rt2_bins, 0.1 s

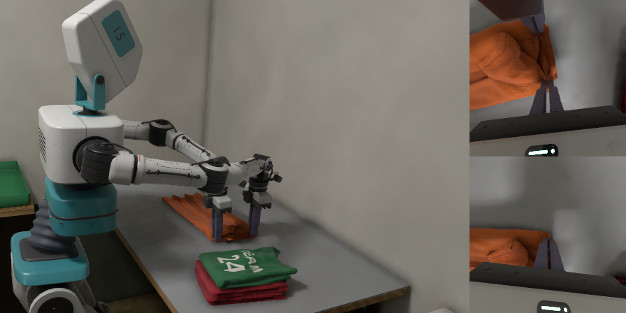R 611 -106 16, 1 5 -100, -2 -100 -5, 4. L 471 -105 16, 8 5 -100, -3 -100 -5, 8. Base. Camera -210 -1460 725, 45 85 -27, 89 -45 8

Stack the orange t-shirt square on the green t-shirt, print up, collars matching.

0 128 128 129 129 128 128 250 128 129 130 127 128 129 239 128 128 128
